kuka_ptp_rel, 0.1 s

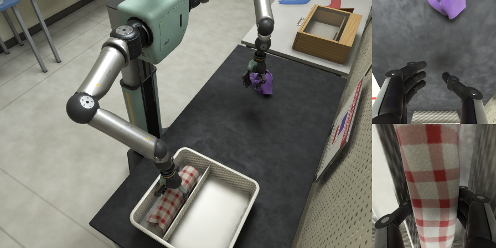R joints 90 79 -126 103 -43 -12 -71, 442 -479 49, 21 0 -98, -98 -2 -21, 65, tips 0 -46 145, 23 37 147, 0 36 147, -23 36 147. L joints 107 45 -125 112 -58 4 -27, 492 216 172, 4 -12 -99, 100 -1 4, 32, tips 0 26 145, 23 -24 146, 0 -24 147, -23 -24 146. Torso joints 824. Base. Camera 757 -920 1147, -33 56 -76, 86 52 0

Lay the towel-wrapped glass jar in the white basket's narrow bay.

R: GRIP(50.0)
